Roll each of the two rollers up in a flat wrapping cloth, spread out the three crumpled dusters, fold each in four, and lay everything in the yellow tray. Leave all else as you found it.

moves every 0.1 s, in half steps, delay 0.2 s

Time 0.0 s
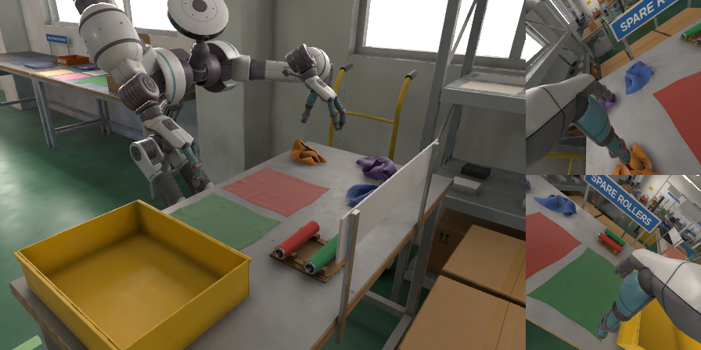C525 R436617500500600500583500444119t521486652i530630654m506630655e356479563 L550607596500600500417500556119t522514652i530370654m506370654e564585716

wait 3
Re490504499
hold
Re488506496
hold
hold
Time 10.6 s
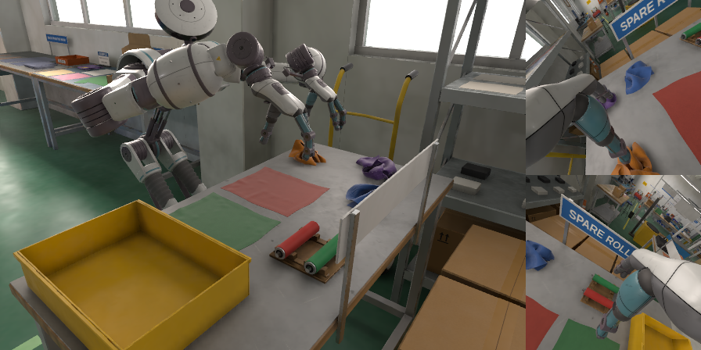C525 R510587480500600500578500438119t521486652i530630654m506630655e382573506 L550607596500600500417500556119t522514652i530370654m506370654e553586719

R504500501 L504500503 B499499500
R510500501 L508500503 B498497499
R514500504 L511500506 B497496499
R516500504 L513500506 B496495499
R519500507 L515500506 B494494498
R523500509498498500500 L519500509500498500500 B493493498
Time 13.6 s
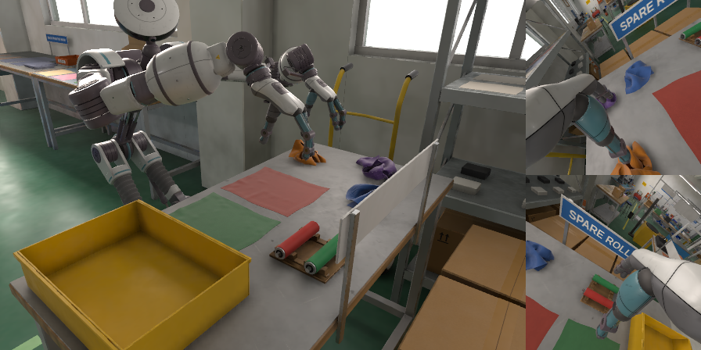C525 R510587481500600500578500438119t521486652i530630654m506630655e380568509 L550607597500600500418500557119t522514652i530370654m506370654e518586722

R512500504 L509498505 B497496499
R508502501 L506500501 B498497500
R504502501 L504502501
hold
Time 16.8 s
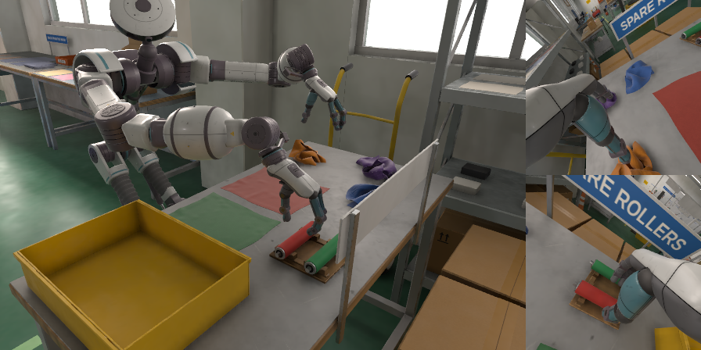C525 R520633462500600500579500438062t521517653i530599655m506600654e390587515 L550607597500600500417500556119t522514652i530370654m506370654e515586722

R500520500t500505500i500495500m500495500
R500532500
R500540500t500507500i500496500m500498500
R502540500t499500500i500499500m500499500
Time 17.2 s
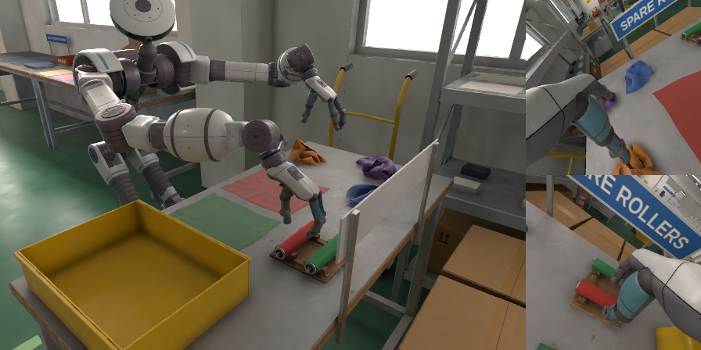C525 R520636462500600500579500438056t522520653i530596655m506596654e390588515 L550607597500600500417500556119t522514652i530370654m506370654e515586722

R502536500t500502500i500497500m500499500
R500526502t500498500i500501500
R500520502t500499500i500501500
R500508500
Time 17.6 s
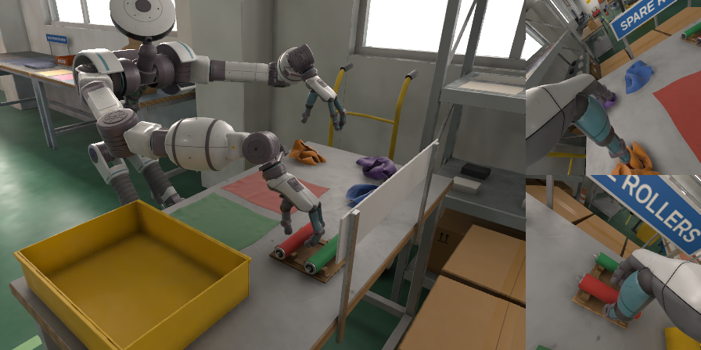C525 R520644462500600500579500438050t521523653i530593655m506594654e391592516 L550607597500600500417500556119t522514652i530370654m506370654e515586722

hold
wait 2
Rt500501500i500498500m500499500
Rt500505500i500494500m500495500
hold
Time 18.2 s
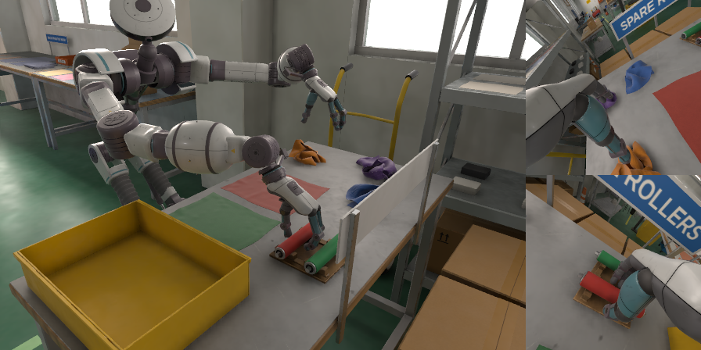C525 R520645462500600500579500438052t521522653i530594655m506594654e390594516 L550607597500600500417500556119t522514652i530370654m506370654e515586722

Rt500504500i500494500m500495500
Rt500503500i500494500m500495500
Rt500503500i500494500m500496500
Rt500504500i500494500m500495500
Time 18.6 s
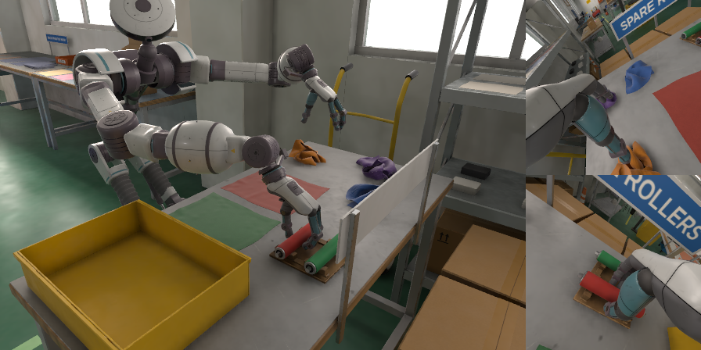C525 R520645462500600500579500438041t521527653i530587655m506588654e390594516 L550607597500600500417500556119t522514652i530370654m506370654e515586722

Rt500504500i500499500m500496500
Rt499500500m500496500
Rt500503500i500495499m500499500
Rt501512497i500489497m500497498
Rt502521495i500484496m500494498
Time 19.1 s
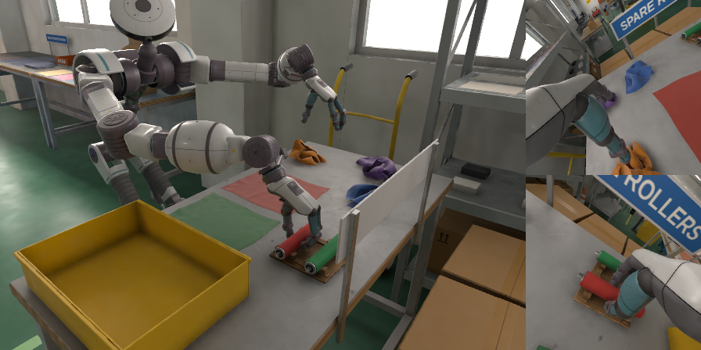C525 R520645462500600500579500438034t521529653i530584655m506583655e390594516 L550607597500600500417500556119t522514652i530370654m506370654e515586722

Rt502523494i500483495m500493498
Rt502523494i500483495m500493498
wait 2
R500482500i499483495
R500462500
R499438504e499466492
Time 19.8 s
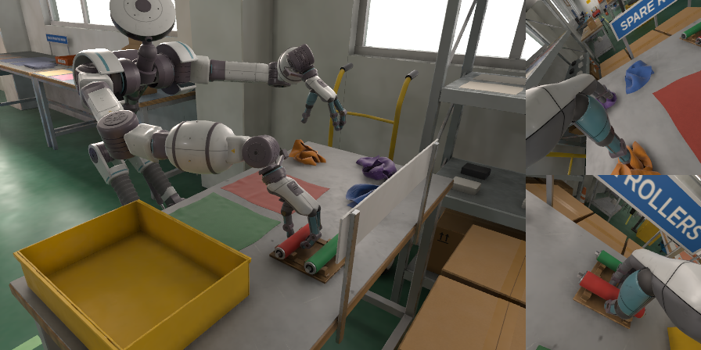C525 R520645462500600500578500438030t522531653i530581655m506582654e390594516 L550607597500600500417500556119t522514652i530370654m506370654e515586722

R496424514
R493432539
R489450565
R486474585502502500500
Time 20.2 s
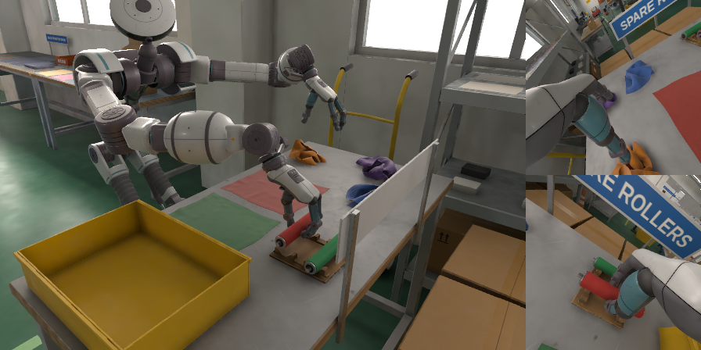C525 R520635463500600500579500438030t521531653i530581655m506582654e389588515 L550607597500600500417500556119t522514652i530370654m506370654e515586722

R486484591
R485492595e470500486
R485492595e475498489
R485492597e483498492
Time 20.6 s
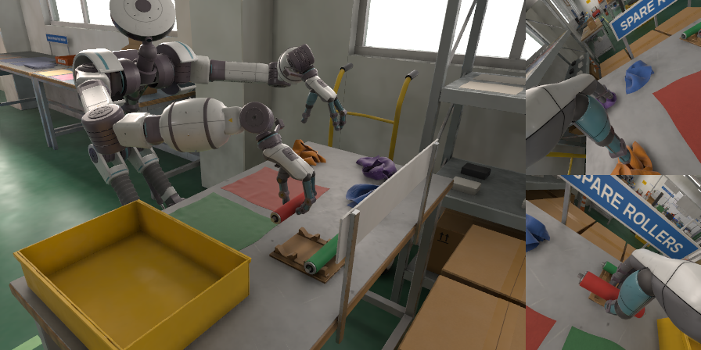C525 R517628479501600500578499437030t521531653i530581655m506582654e382588511 L550607597500600500417500556119t522514652i530370654m506370654e515586722

R485492595502502502500
R485496595
R485500595
R483506595
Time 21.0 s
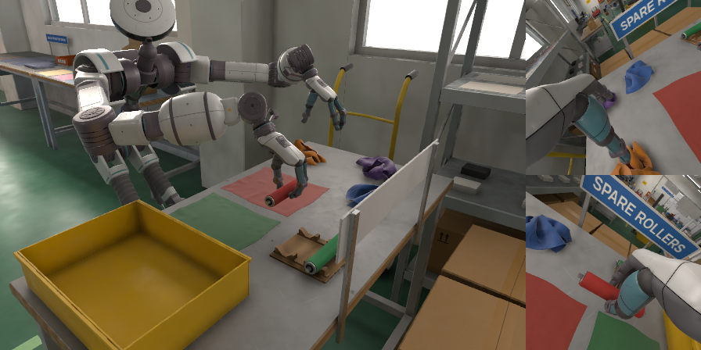C525 R513626498501600500578499437030t521531653i530581655m506582654e377588509 L550607597500600500417500556119t522514652i530370654m506370654e515586722

R483510595e498504500
R483512595
R481512592
R481512592
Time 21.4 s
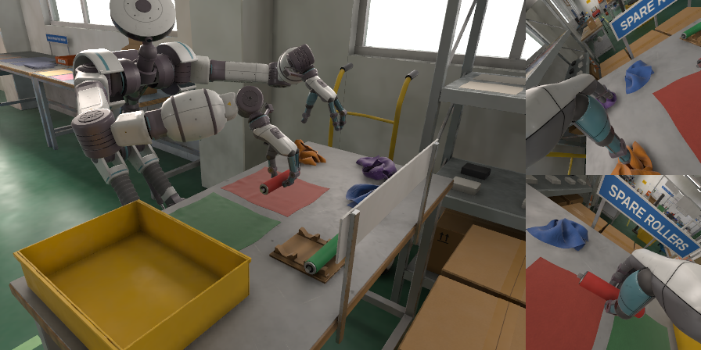C525 R510628518501600500577499437030t521531653i530581655m506582654e376590509 L550607597500600500417500556119t522514652i530370654m506370654e515586722

R483512593500502502500
R483512593e519506509
R483516593e521508511
R483528582e517516510
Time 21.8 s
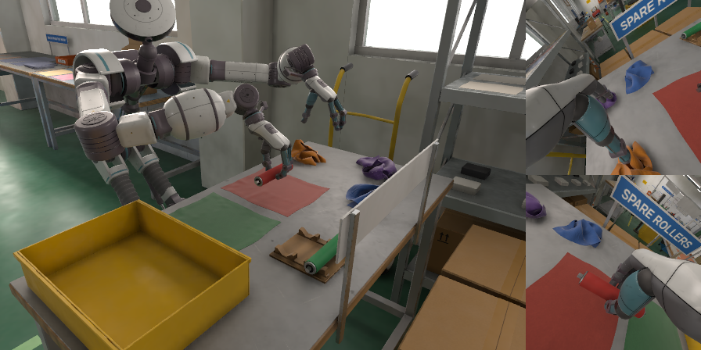C525 R506630535501600500577499436030t521531653i530581655m506582654e378593510 L550607597500600500417500556119t522514652i530370654m506370654e515586722

R486546571e516528512
R492560543e507532509
R498560518e499530506
R500548502e495522503
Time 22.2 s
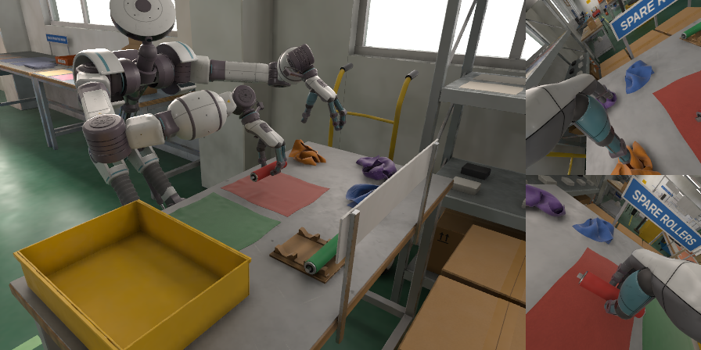C525 R501636555500600499577499436030t521531653i530581655m506582654e381596512 L550607597500600500417500556119t522514652i530370654m506370654e515586722

R498534500e496516501
R498514500e496508499
Re498502500
hold
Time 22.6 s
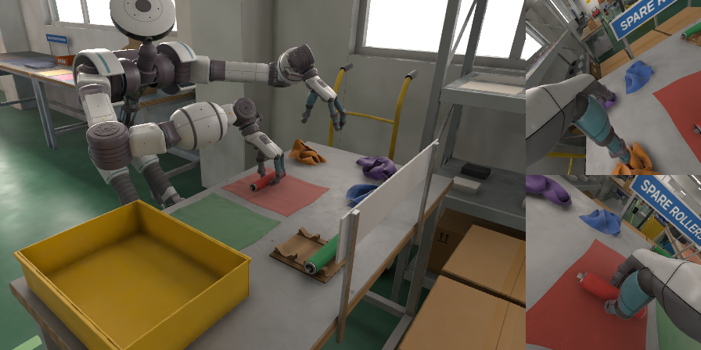C525 R501647557500600500577500436030t521531653i530581655m506582654e381601513 L550607596500600500417500556119t522514652i530370654m506370654e515586722

R500498500
R500500500
R500502500
R500504500
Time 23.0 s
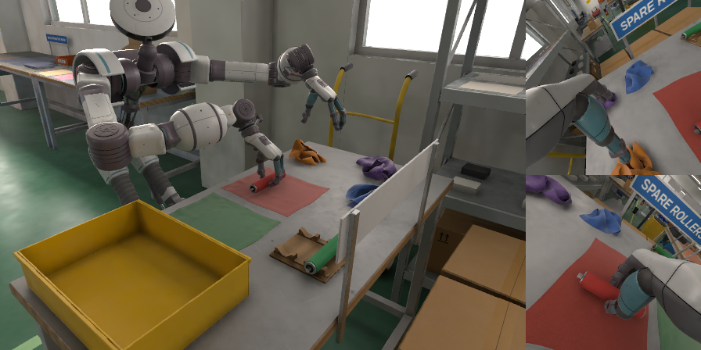C525 R501648557500600500577500436030t521531653i530581655m506582654e381602513 L550607597500600500417500556119t522514652i530370654m506370654e515586722

R500504500
hold
hold
R500502500
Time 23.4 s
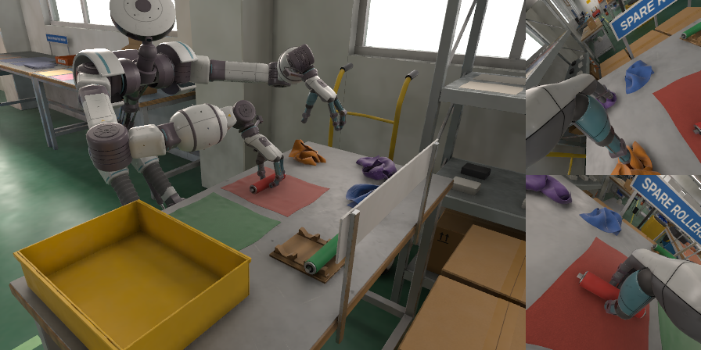C525 R501649557500600500577500436030t521531653i530581655m506582654e381602513 L550607597500600500417500556119t522514652i530370654m506370654e515586722

R500504500
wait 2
R500506500t502512498i500492498m500496499
R500504500t500499500i500499500m500499500
Ri500501500m500501500
hold
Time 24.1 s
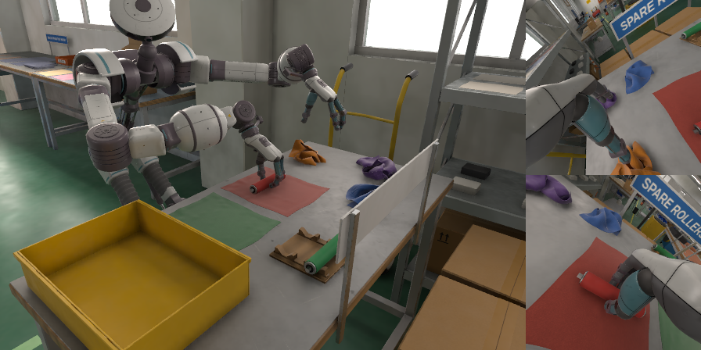C525 R501649557500600500577500436031t521530653i530581655m506582654e381602513 L550607597500600500417500556119t522514652i530370654m506370654e515586722

Rt500500499i500501500m500501500
Rt500499500i500501500m500502500
Rt500496500i500505500m500505500
Rt500494500i500510499m500507500
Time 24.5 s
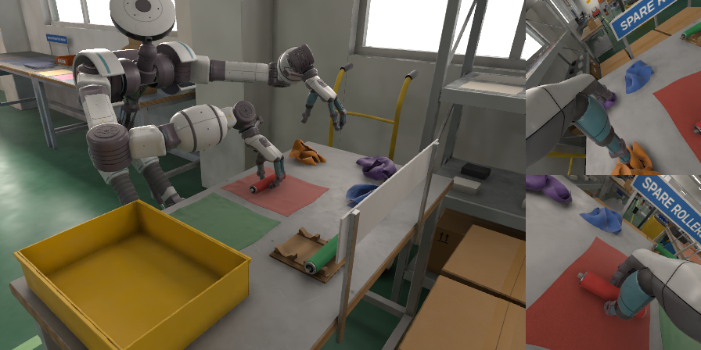C525 R501649557500600500577500436034t521528653i530583655m506583654e381603513 L550607597500600500417500556119t522514652i530370654m506370654e515586722

Rt500497500i500507500
Rm500503500
hold
hold
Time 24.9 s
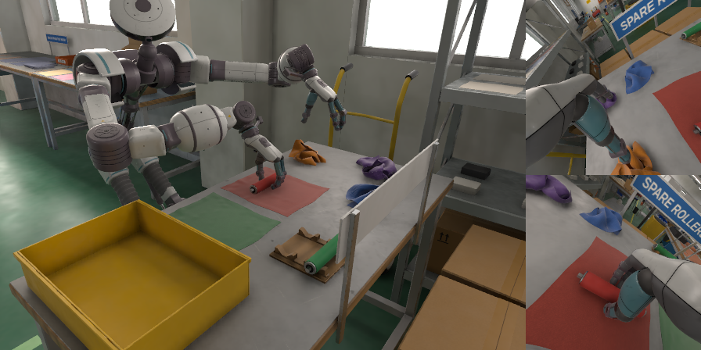C525 R501649557500600500577500436047t521524653i530592655m506591654e381603513 L550607597500600500417500556119t522514652i530370654m506370654e515586722

R500498500
hold
R500496500
hold
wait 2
